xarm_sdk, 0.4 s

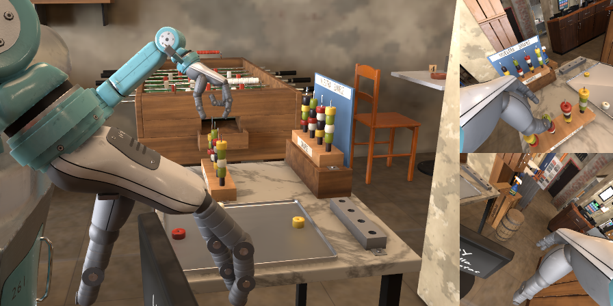R 431 -369 231, 0 0 -100, 100 0 0, 96, tips 15 -12 123, 21 106 124, 4 106 125. L 521 458 178, 0 -37 -93, -100 1 0, 24, tips 15 -19 124, 15 -74 125, 6 -43 73. Base. Camera 457 -692 447, 9 95 -31, 100 -9 -1
right.set_servo_cartesian([430.6, -369.2, 231.2, 180.0, 0.1, 90.0])
right.set_gripper_position(850)
right.move_thumb(15.0, -12.0, 123.1)
right.move_index(21.2, 105.6, 124.3)
right.move_middle(4.0, 106.3, 125.3)
left.set_servo_cartesian([521.4, 457.6, 177.8, 179.9, -21.9, -90.4])
left.set_gripper_position(216)
left.move_thumb(15.2, -19.2, 123.9)
left.move_index(15.2, -74.0, 124.9)
left.move_middle(6.1, -43.2, 72.8)
base.move(0.0, 0.0, 0.0)

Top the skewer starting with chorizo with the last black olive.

right.set_servo_cartesian([430.6, -369.2, 231.2, 180.0, 0.0, 90.0])
left.set_servo_cartesian([524.6, 359.7, 195.1, 180.0, -22.1, -89.4])
left.set_gripper_position(220)
left.move_thumb(15.4, -18.8, 123.9)
left.move_index(15.0, -74.1, 124.8)
left.move_middle(6.1, -43.6, 73.8)
